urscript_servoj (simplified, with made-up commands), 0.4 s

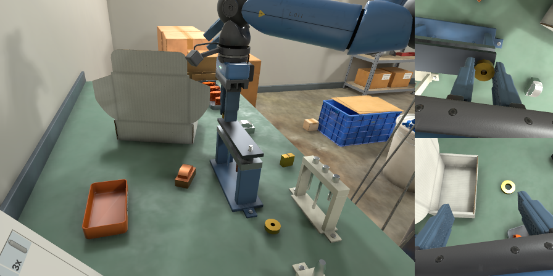R joints 11 6 112 4 -72 161, 608 -298 267, 72 -6 -69, 8 -98 17, 94. L joints -26 33 63 0 -97 -144, 572 -27 151, 0 1 -100, 17 -99 -1, 28. Torso joints 845. Base. Camera 646 540 399, -4 -87 -49, -100 3 3
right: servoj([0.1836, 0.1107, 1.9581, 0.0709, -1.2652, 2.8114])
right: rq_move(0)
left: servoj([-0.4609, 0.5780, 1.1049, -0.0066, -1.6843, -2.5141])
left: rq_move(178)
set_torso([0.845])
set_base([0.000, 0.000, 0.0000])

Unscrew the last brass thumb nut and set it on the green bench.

right: servoj([0.1846, 0.1106, 1.9578, 0.0721, -1.2649, 2.8107])
left: servoj([-0.4608, 0.5817, 1.1004, -0.0037, -1.6875, -1.8103])
left: rq_move(194)
set_base([0.000, 0.000, -0.0002])
